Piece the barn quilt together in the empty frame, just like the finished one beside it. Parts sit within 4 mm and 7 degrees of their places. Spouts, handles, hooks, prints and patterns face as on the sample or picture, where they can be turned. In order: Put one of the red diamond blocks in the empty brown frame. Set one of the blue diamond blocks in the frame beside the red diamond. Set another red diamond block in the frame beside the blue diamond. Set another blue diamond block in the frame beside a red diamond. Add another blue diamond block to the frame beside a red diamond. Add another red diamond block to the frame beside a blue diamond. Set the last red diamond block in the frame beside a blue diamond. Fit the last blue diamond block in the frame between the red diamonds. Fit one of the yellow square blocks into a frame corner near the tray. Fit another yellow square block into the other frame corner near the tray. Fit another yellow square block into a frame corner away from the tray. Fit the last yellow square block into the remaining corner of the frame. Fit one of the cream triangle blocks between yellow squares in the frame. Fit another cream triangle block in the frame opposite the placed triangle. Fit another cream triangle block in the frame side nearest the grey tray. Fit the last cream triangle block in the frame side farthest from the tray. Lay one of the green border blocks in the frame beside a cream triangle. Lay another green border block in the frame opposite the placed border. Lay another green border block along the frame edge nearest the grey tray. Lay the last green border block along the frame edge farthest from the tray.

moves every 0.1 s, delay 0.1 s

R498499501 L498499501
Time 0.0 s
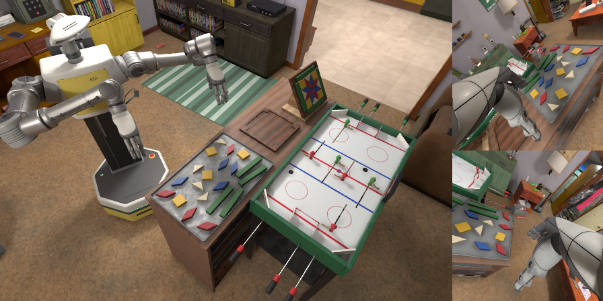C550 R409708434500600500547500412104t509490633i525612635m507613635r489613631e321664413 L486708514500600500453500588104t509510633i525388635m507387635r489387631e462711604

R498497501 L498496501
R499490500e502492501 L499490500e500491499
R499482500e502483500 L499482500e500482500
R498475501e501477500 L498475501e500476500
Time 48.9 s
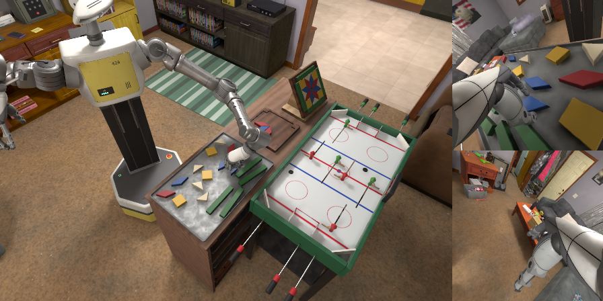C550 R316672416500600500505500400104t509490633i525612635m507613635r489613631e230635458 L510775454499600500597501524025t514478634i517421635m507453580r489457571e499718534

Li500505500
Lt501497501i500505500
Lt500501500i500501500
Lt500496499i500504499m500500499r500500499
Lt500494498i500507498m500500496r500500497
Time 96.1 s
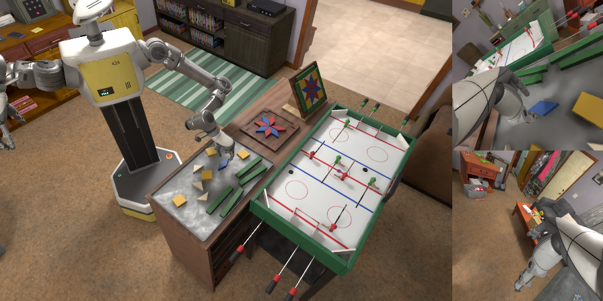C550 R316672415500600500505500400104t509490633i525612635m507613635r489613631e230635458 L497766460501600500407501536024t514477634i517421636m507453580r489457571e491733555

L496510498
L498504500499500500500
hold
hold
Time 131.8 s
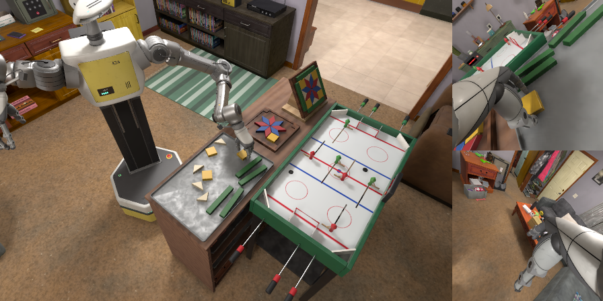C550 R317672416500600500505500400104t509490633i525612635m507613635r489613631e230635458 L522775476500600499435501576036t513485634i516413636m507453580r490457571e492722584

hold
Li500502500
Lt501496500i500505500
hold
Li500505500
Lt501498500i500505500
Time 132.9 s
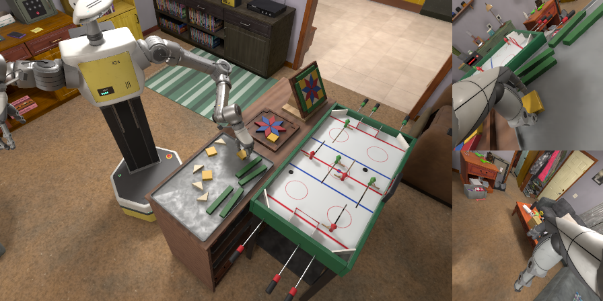C550 R317672416500600500505500400104t509490633i525612635m507613635r489613631e230635458 L522775476501600499435501576029t513482634i517420636m507453578r490457569e492722584

Lt500492499i500508499m500500497r500500497
Lt500492499m500500497r500500497
Lt500492499m500500497r500500497
L499498501
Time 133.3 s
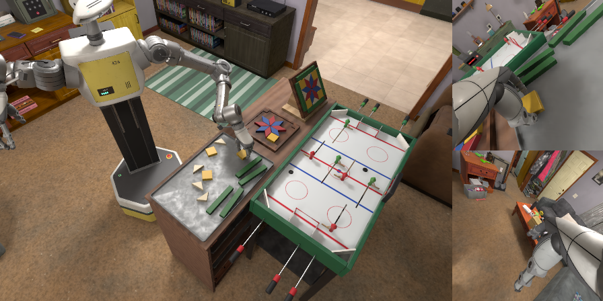C550 R317672416500600500505500400104t509490633i525612635m507613635r489613631e230635458 L522775476501600499435501576029t513482634i516420636m507453574r490457565e492722584

L499491502500499500500t500493499m500500497r500499498e504494501
L500482504500497500500e506489502
L500474509501494501500t500492499m500499498
L500469515502490502500t500492499r500499499
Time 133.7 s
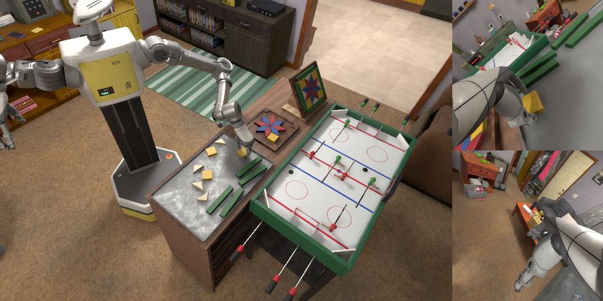C550 R317672416500600500505500400104t509490633i525612635m507613635r489613631e230635458 L522769478500600500431500573029t513482634i516420636m507452571r490456563e494718585

L501467523503486503500
L502468531504485504500
L505472538505488506500
L509475544505494507500t500492499r499499499
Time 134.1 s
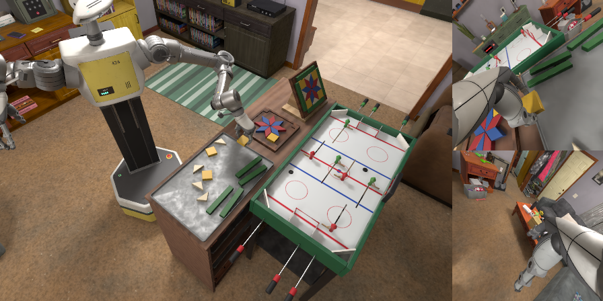C550 R317672416500600500505500400104t509490633i525612635m507613635r489613631e230635458 L523756490494600504419493558029t513482634i516420636m507452570r489455562e495709592

L514482547505500506500t500492499
L516490549504505504500t500492499
L518500548501508500500t500492499
L518508546497509496500t500492499
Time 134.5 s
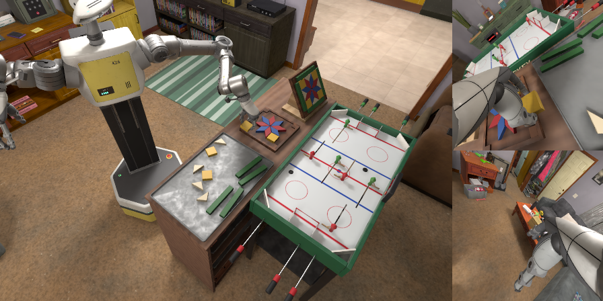C550 R317672416500600500505500400104t509490633i525612635m507613635r489613631e230635458 L529752510489599508423486562029t513482634i516420636m507452570r489454562e491696608

L516517541495505493500t500492499
L513523536494500493500t500492499
L509525527495498494500t500492499
L506523519497497495500t500492499
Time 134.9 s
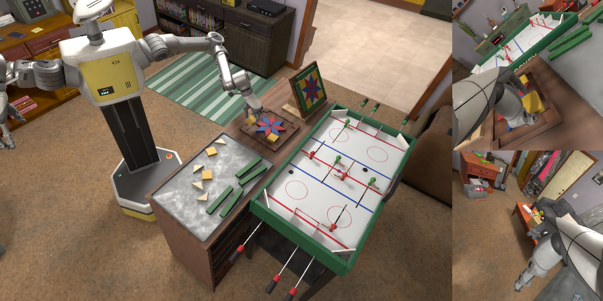C550 R317672416500600500505500400104t509490633i525612635m507613635r489613631e231635458 L536760524498600501424498565029t513482634i516420636m507452570r489454561e478703620

L503518510t500492499
L501513504t499492499
L500506501500499499500t499492499
L499501501t499492499
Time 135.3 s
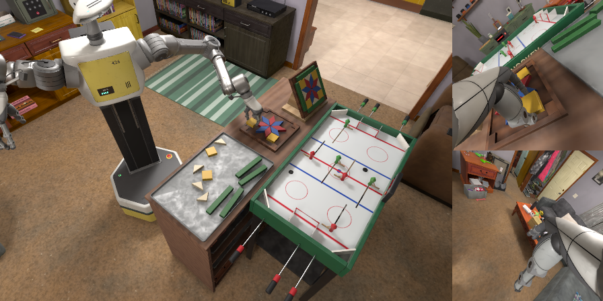C550 R317672415500600500505500400104t509490633i525612635m507613635r489613631e231635457 L537766527501600500423501563029t513482634i516420636m507452570r489454561e475708621

Lt499492499
Lt499492499
Lt499492499
L499502500500501500500t499492499
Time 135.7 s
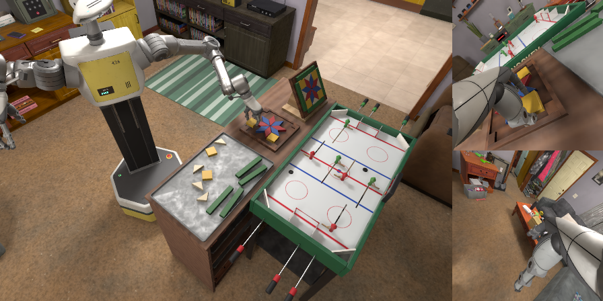C550 R317672416500600500505500400104t509490633i525612635m507613635r489613631e231635458 L537766527501600500422501563029t513482634i516420636m507452570r489454561e475708621

L499505500t499492499
L500506502t499492499
L501505503t499492499
L501503502t499492499
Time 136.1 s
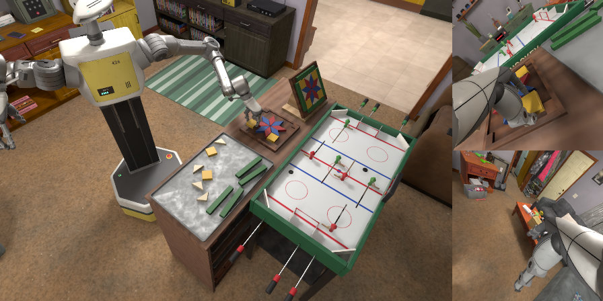C550 R317672416500600500505500400104t509490633i525612635m507613635r489613631e231635458 L537769527501600500423501564029t513482634i516420636m507452570r489454561e474709621

L500502501t499492499
L500503501t499492499
L500505501t499492499
L499505501t499492499
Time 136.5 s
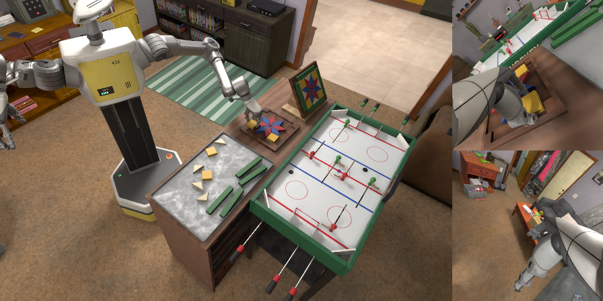C550 R317672416500600500505500400104t509490633i525612635m507613635r489613631e231635458 L537771528501600500423501564029t513482634i516420636m507452570r489454561e474710620

L499504501t499492499
Lt499492499
L499500500t499492499
Lt499493499i501508499
Lt499493499
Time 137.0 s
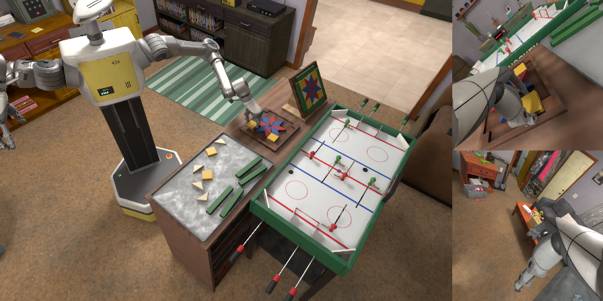C550 R317672416500600500505500400104t509490633i525612635m507613635r489613631e231635458 L537772528501600500423501564029t513482634i516420636m507452570r489454561e473711620

Lt499494499i501506499
Lt500498500i500502500
Lt500501500i500499500
hold
Lt500501500i500499500
Lt500501500i500499500
Lt500503500i500497500
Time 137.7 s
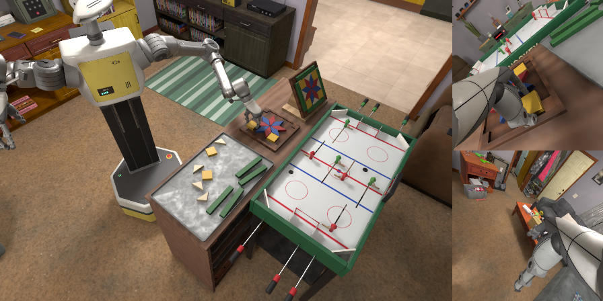C550 R317672416500600500505500400104t509490633i525612635m507613635r489613631e231635458 L537772528501600500423501564032t513483634i516418636m507452570r489454561e474711620

Lt499505500i500497500
Lt499505500
hold
L499499501499500500500
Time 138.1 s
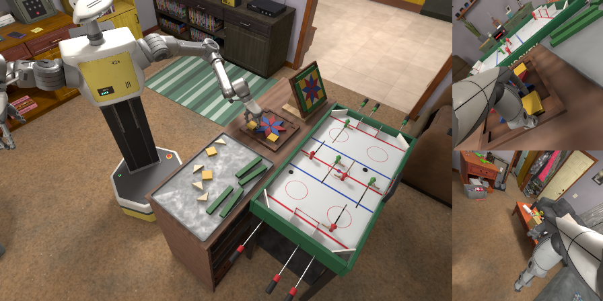C550 R317672416500600500505500400104t509490633i525612635m507613635r489613631e231635458 L537772528501600500423501564038t512488634i516415636m507452570r489454561e473711620

L499496502496500497500
L498493502494500493500t500499500i500499500m500500502r500501501
L496493503493500491500t500497500m500501505r500502505
L496495502493500491500t501496500m500501507r501502507
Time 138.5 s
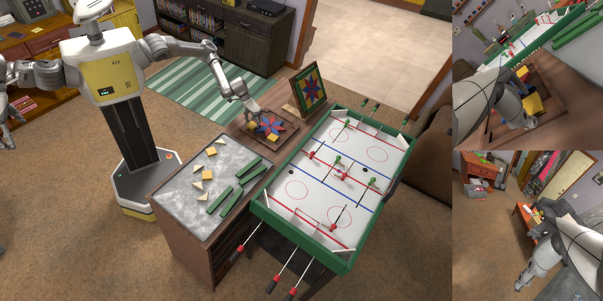C550 R317672416500600500505500400104t509490633i525612635m507613635r489613631e231635458 L537770528509599493423511563037t512487634i516414636m507452572r489455563e467716623

L500498499495500494500m500500506r501501506
L504500496m500500504r500500504
L507501493m500500503r500500503
L508500493
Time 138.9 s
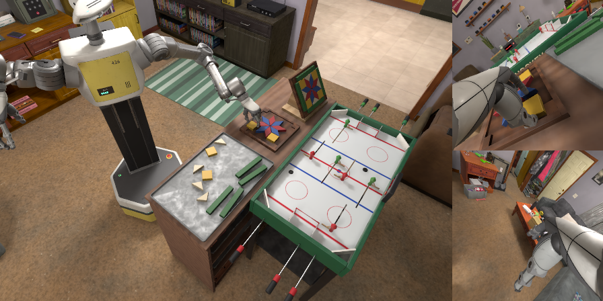C550 R317672416500600500505500400104t509490633i525612635m507613635r489613631e231635457 L539770526514598489424518563035t513484634i516414636m507453579r489456570e465720622

L506500494
L504500496
L502499498
L501499500
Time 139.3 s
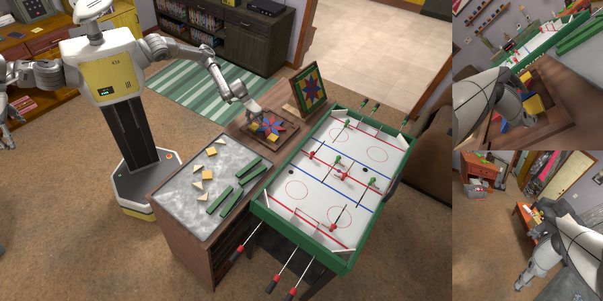C550 R317672416500600500505500400104t509490633i525612635m507613635r489613631e231635457 L541770524514598489424518563035t513485634i516414636m507453580r489456571e467720620

hold
hold
L500499500
L501500499
hold
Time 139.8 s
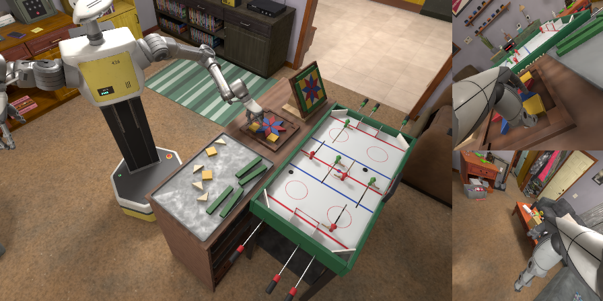C550 R317672416500600500505500400104t509490633i525612635m507613635r489613631e231635458 L541770524514598489424518563035t513485634i516414636m507453580r489456571e467720619

Lt500499500
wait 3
L499498501
L498495502
L497488500500501500500
L496481498500502500500
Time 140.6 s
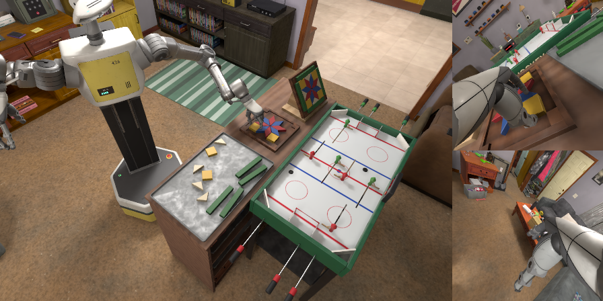C550 R317672416500600500505500400104t509490633i525612635m507613635r489613631e231635457 L541769524514598489424518563034t513484634i516414636m507453580r489456571e468719620

L491474491501506501500
L484471482502509503500
L477472471504511504500
L471477464505511505500
